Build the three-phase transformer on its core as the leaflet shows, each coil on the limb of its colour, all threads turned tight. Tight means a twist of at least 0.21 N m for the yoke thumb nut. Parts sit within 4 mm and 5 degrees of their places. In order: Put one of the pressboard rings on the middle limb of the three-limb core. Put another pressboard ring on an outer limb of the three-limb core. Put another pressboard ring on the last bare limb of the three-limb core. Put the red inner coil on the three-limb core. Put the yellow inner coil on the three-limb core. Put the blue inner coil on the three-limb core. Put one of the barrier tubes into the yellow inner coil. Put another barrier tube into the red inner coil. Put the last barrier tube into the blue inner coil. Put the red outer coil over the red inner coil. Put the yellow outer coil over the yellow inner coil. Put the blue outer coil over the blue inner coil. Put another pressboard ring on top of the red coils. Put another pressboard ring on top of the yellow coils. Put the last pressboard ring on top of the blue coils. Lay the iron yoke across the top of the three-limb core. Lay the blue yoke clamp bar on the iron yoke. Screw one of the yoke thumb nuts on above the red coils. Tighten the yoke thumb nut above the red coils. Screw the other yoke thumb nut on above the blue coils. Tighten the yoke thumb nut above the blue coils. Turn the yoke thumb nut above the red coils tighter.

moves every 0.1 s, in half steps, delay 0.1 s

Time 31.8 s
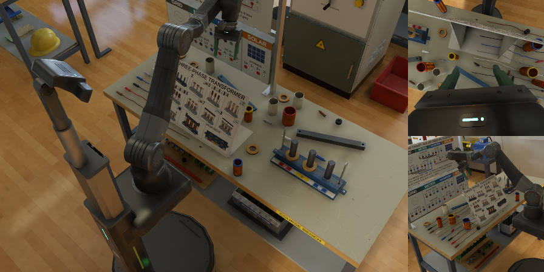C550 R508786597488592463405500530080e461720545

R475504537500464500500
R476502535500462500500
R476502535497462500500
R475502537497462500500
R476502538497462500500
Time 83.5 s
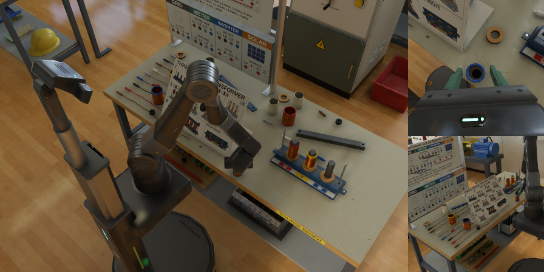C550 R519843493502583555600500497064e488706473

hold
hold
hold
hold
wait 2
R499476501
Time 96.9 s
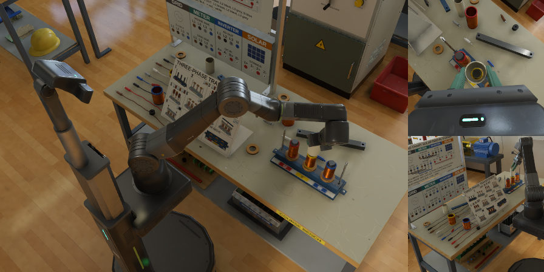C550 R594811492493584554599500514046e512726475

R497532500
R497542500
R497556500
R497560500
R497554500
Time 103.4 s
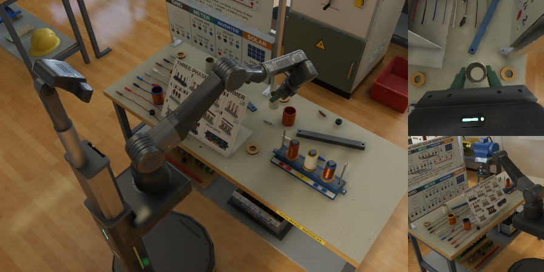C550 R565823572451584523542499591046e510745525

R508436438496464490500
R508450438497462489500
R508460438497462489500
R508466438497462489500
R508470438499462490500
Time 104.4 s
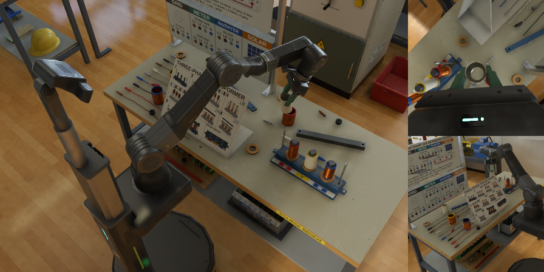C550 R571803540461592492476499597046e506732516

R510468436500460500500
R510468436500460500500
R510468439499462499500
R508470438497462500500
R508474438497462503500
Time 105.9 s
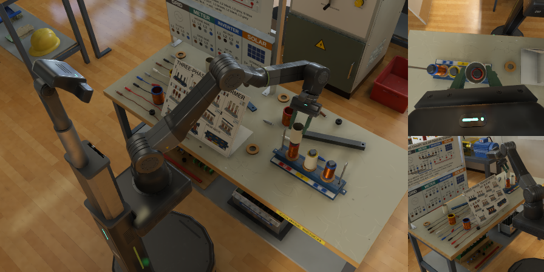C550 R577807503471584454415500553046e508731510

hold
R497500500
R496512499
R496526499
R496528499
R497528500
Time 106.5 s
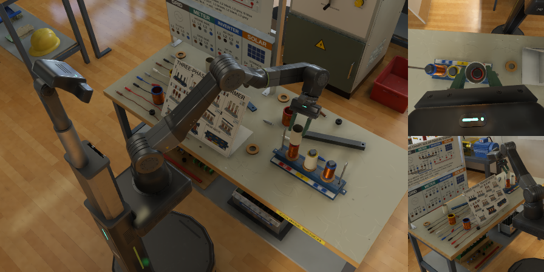C550 R577811503471584454415500553046e509732510

R497534500
R497544500
R497554500
R497560500
R497554500
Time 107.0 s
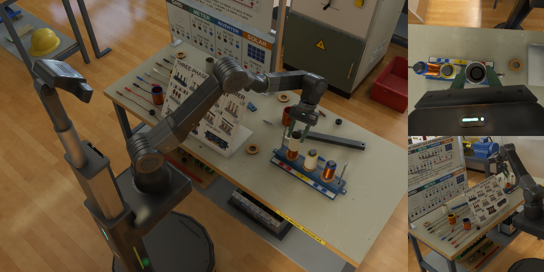C550 R577825503471584454415500553046e512737511

R497540500
R496528499
R497520500
hold
hold
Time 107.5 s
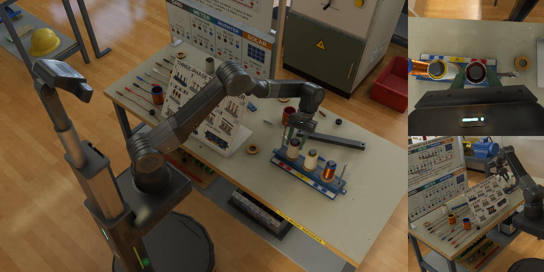C550 R577832503471584454415500553046e514740512

R497498500
hold
R497498500500498500510
hold
hold
hold
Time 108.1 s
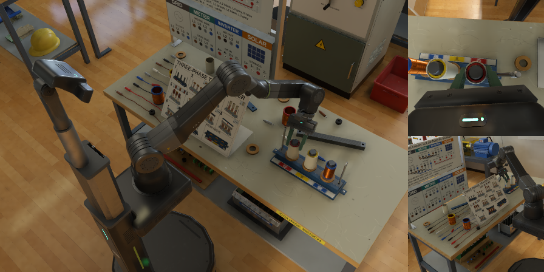C550 R577832503471584454415500552056e514740512

R497494500
R497476500
R497452500
R496436499
R497432500
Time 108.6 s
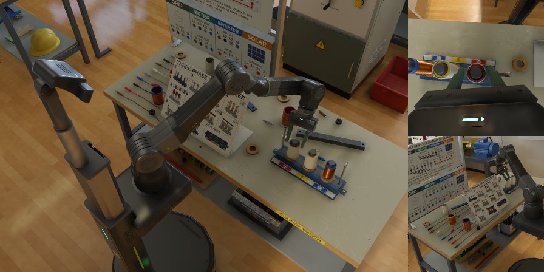C550 R577824503471584454415500552056e512736511

R501436496499498499500
R507440493499492499500
R511444491500482500500
R510446499501472501500
R494452520501466499500
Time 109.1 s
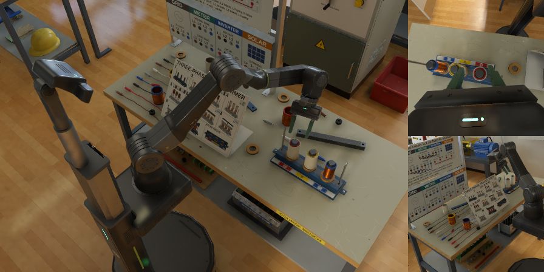C550 R580808502478584451409500541056e507730510

R473460544501464499500
R455474565501464499500
R445488578504464499500
R438500582504464499500
R437508584503466500500
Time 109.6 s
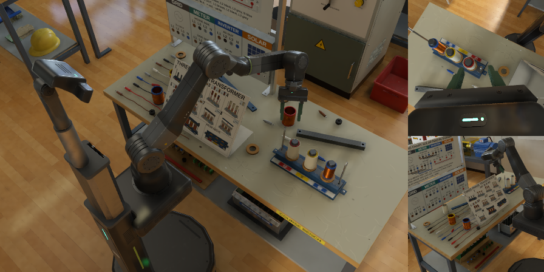C550 R567803521498586448400500504056e492718516

R437512584501468501500
R435514582501468501500
R434516581503468500500
R434514581501470499500
R434514581500470500500
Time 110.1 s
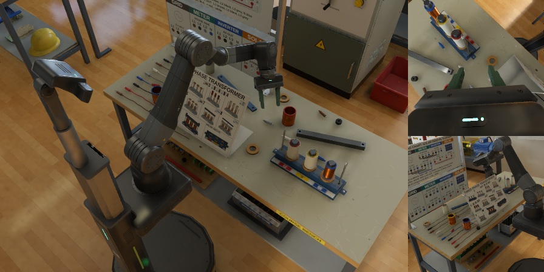C550 R552807542512586450403500478056e478713525

R435514582500468500500
R435514582500466500500
R434514581500466500500
R434514581500466500500
R434514581497466500500
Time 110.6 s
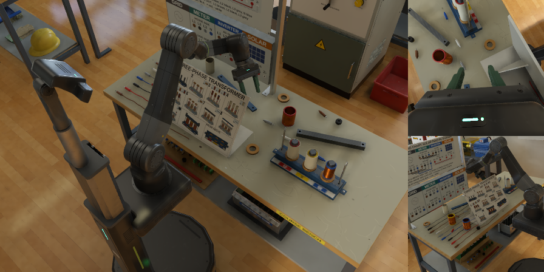C550 R534811565527585455414500448056e465712533

R435514582499466499500
R435514582500466500500
R434512581500466500500
R434512581499466499500
R438510579499468499500
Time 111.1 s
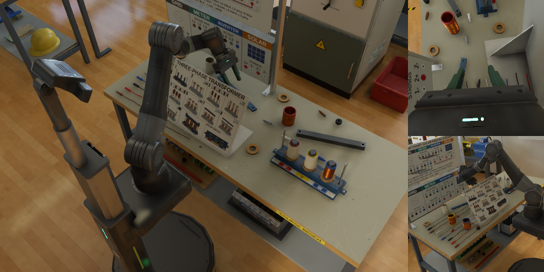C550 R517815588541584465435500424056e454715542

R442510572500470500500
R456508555501476499500
R470504535501484499500
R487502516500492500500
R496500501
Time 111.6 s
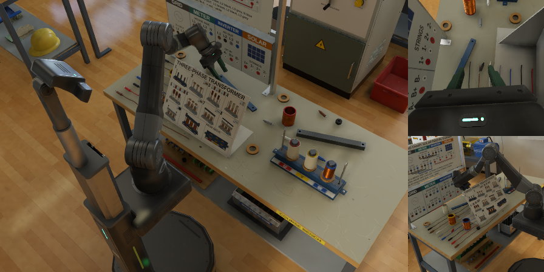C550 R506817601548583472451500413056e447717547

R500498497
hold
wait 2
R501498496
R504498493
hold
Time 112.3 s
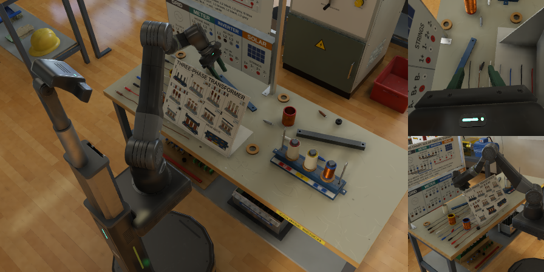C550 R506817601548584473451500413056e447717547

hold
hold
B500502500
B501512502
B501528504
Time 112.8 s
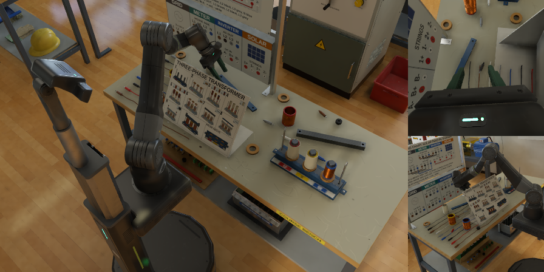C550 R506817602547584473451500413056e446717549

B502541506
B502546507
B502543507
B502531505
B501515502
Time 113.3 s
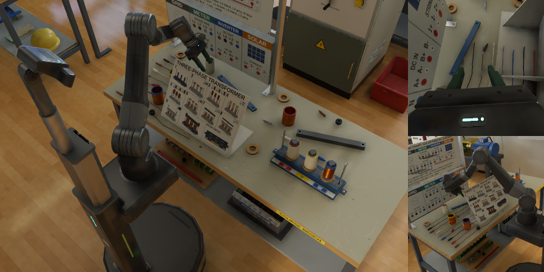C550 R486817620549583474453499412056e429717564

hold
hold
hold
hold
hold
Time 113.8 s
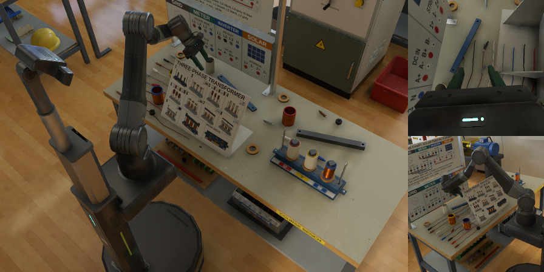C550 R487817620548584474453500412056e428717565

hold
hold
R501498507500492500503
R502500520500484500500
R504504533501474499500
R505508540501468499500
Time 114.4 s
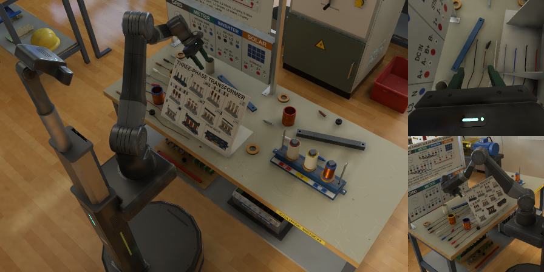C550 R487817623550583478460499408059e428718566

R503512544501464501500
R505514545501464501500
R505514545500464500500
R505514545500464500500
R502514545503464500500
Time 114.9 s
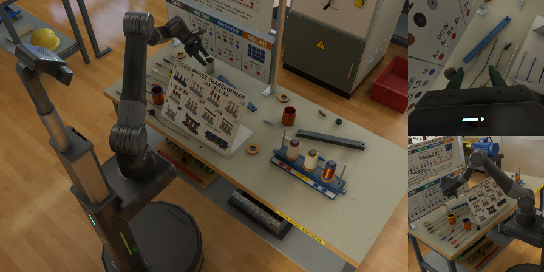C550 R488821636555584495492499400059e428721569

R503514544503464500500
R503516544500464500500
R502518545500464500500
R501520544503466500500
R502520540503468500500
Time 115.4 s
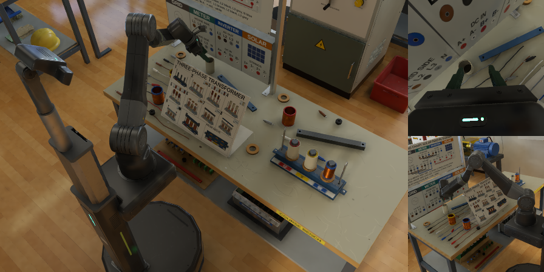C550 R489826649553584514526500403059e430724572

R502522528500476500500
R500520517500486500500
R500512506
hold
R500498497501498501500
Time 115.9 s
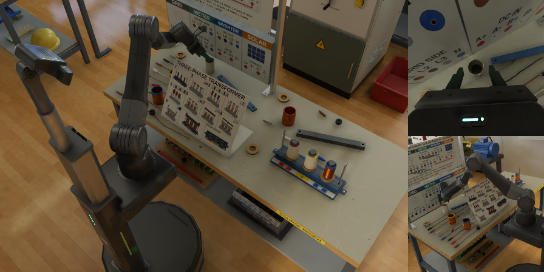C550 R489831655550584522540500408059e431728574

hold
R500498497500500500500
hold
hold
R504510499
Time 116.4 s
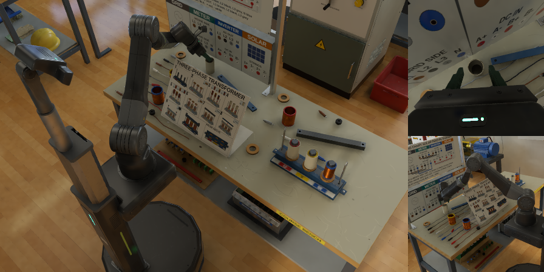C550 R489831655550584522540500409059e431727574

R508522500
R511530503
R510530504501500499500
R508528503
R508526500
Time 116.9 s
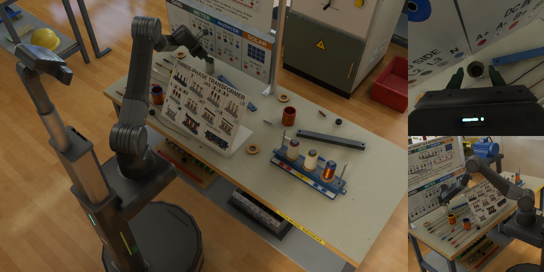C550 R491838656550584522540500409059e433733578

R508524500
R508520500
R504512499
hold
hold
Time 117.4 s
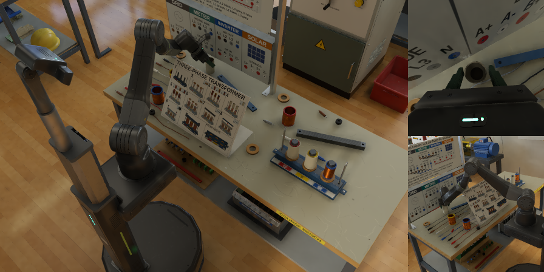C550 R493844657550583522540500408059e435736580

R500496497500500500475
R500498497
hold
hold
hold
hold
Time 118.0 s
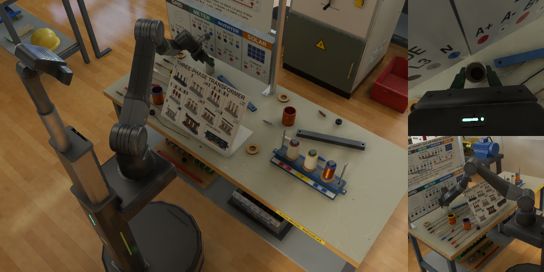C550 R493843657550584522540500408046e435736580

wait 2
R500478492501502501500
R502458479500506503500
R505450456498514504500
R513452438497522506500
R526450420498528507500
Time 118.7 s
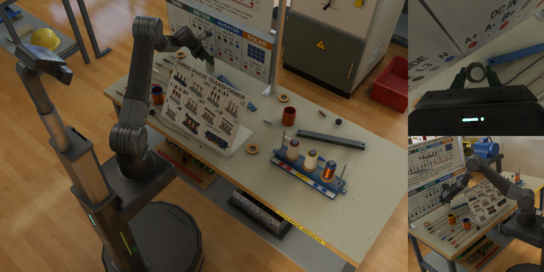C550 R494834649550585517531500405046e434728574

R540452409498534507500
R554458404498534504500
R561466405499534501500
R567474408499532501500
R570480408499532499500
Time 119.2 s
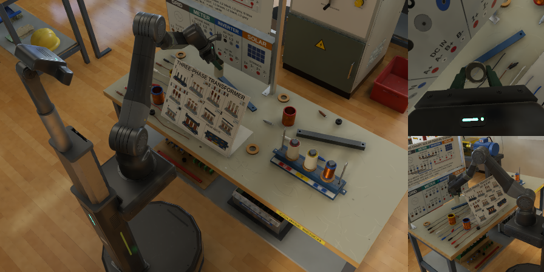C550 R508824624549587501501501400046e440718562

R570482408500532497500
R570482408499530496500
R570484408499528496500
R570484408499528496500
R567484408499526499500
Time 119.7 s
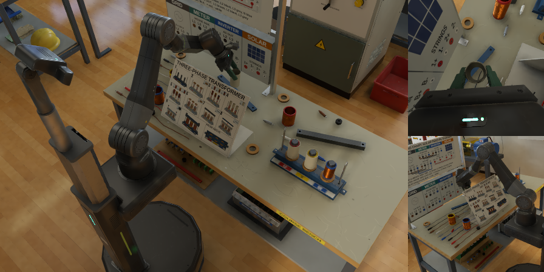C550 R528820600550586487474500404046e450715553

R567484408499524499500
R567484408500524497500
R566484409500526497500
R566484409499526499500
R567484411499524499500
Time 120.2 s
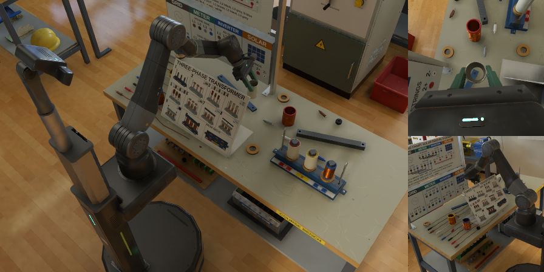C550 R546816575546585475452501412046e459714544

R566484409499522499500
R566482409499522499500
R564482408499522499500
R563484409499522499500
R563484409499522499500
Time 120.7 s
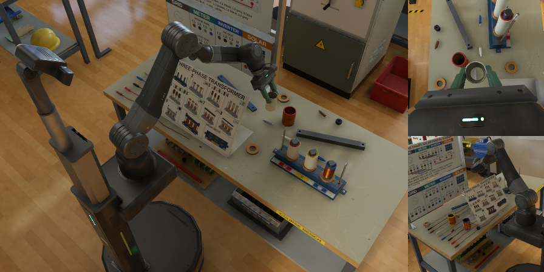C550 R564812551540585465435500424046e470715535

R564482411500520500500
R563480409500520500500
R561480411500520500500
R561480411500518500500
R561482411499518499500
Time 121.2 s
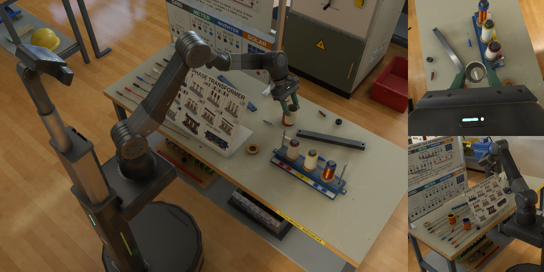C550 R581808526532585459422500438046e482721526

R560482409499518499500
R560482409500518500500
R559480408500518500500
R556480408499518499500
R553484405497518497500
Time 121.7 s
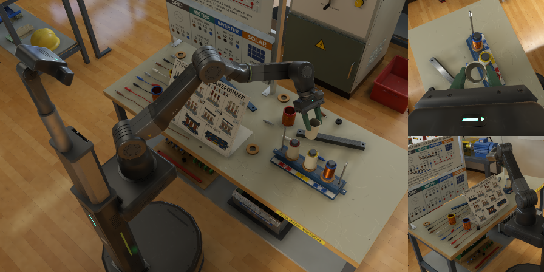C550 R598804501525585454412499452046e495731517

R549490403497518497500
R542502405497516497500
R533514410497516497500
R523518431497512500500
R514516456499508499500
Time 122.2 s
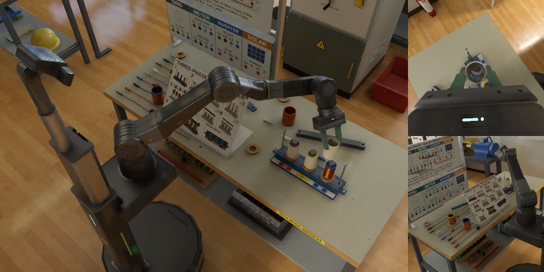C550 R609806477518584449406500466046e507746507

R503508480
R497500494500502500500
hold
R497498500500500500500
R497502500
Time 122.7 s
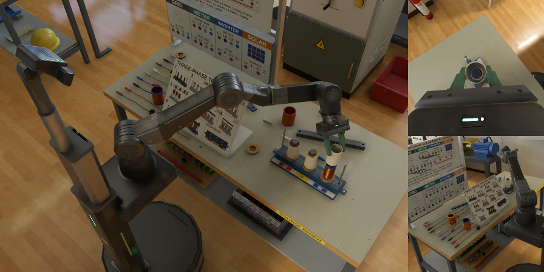C550 R610807475517584448405500468046e508749506

R499512499
R501522499
R500526500
R497526500
R497532500
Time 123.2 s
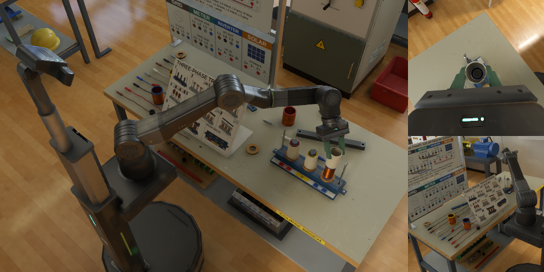C550 R611813475517584448405500468046e509751506

R497544500
R497556500
R497560500
R497552500
R497538500
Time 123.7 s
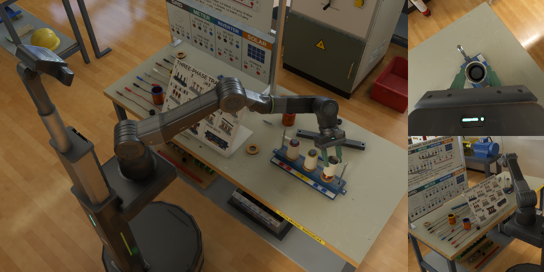C550 R611827475517584448405500468046e511756506

R497528500
R497520500
R497508500
hold
hold
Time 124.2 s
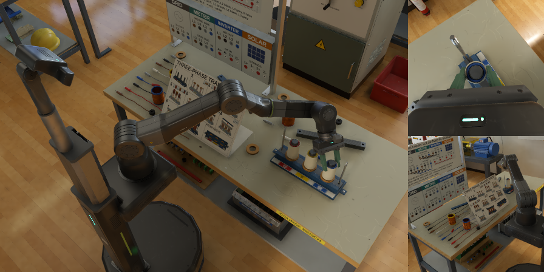C550 R611832475518584448405500468046e512757506

R497500500500500500510
hold
hold
hold
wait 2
R497484500
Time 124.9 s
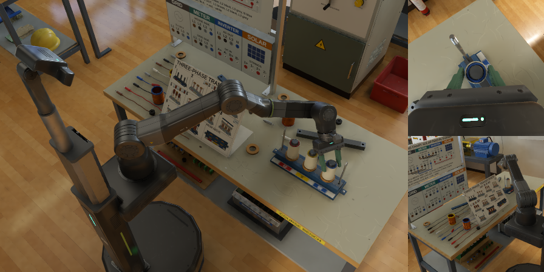C550 R611832475517584448405500468056e512757506

R497460500
R494442506501504499526
R487440515503510500500
R481448529503520500500
R472456543504530502500
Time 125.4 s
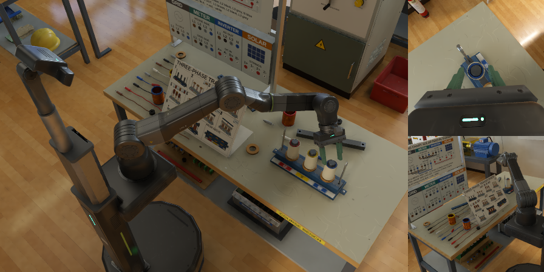C550 R609820478514585448403501475077e510754508

R464466552506536500500
R459476553507538502500
R458482551507538502500
R458492551508538500500
R459496553510538499500
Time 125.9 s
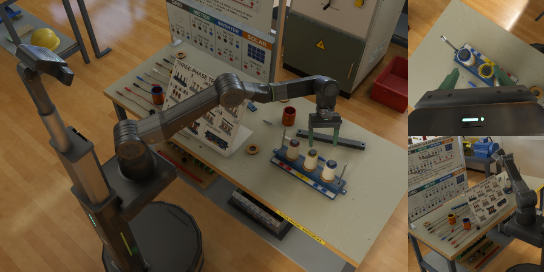C550 R599814492496588452400501510082e510756515

R459496553510538499500
R461498552508538500500
R461498554509538497500
R461500554509538497500
R458496551507538496500
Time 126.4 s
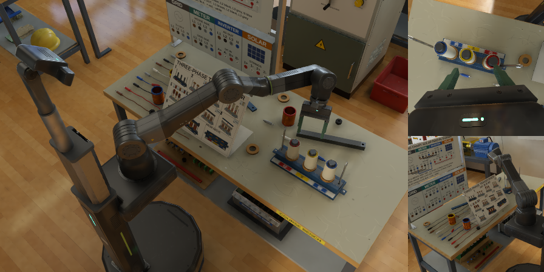C550 R590814507483592464410501544082e508754519

R459498550506538497500
R458498549504538499500
R459502544504538499500
R458500543503538497500
R460500542501540499500
